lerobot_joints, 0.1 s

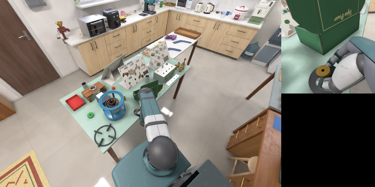R joints 25 95 90 -63 62, 561 -193 46, 71 26 -66, 34 -94 0, 12, tips 15 27 124, 15 63 125, 7 44 63. Torso joints 894. Base. Camera 6 130 1063, 55 -36 -76, -55 -84 0
{"j1.pos": 25.0, "j2.pos": 95.3, "j3.pos": 90.1, "j4.pos": -63.5, "j5.pos": 62.4, "grip.pos": 13, "thumb_x.pos": 14.8, "thumb_y.pos": 26.9, "thumb_z.pos": 124.3, "index_x.pos": 15.2, "index_y.pos": 63.3, "index_z.pos": 124.9, "middle_x.pos": 6.6, "middle_y.pos": 44.5, "middle_z.pos": 63.0, "t1.pos": 894.1, "forward.pos": 0.0, "left.pos": 0.0, "turn_left.pos": 0.0}

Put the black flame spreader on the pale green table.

{"j1.pos": 25.1, "j2.pos": 97.2, "j3.pos": 88.0, "j4.pos": -63.2, "j5.pos": 62.4, "grip.pos": 0, "thumb_x.pos": 16.2, "thumb_y.pos": 42.6, "thumb_z.pos": 119.8, "index_x.pos": 17.2, "index_y.pos": 48.5, "index_z.pos": 120.0, "middle_x.pos": 6.5, "middle_y.pos": 44.6, "middle_z.pos": 63.0, "t1.pos": 894.1, "forward.pos": 0.0, "left.pos": 0.0, "turn_left.pos": 0.0}
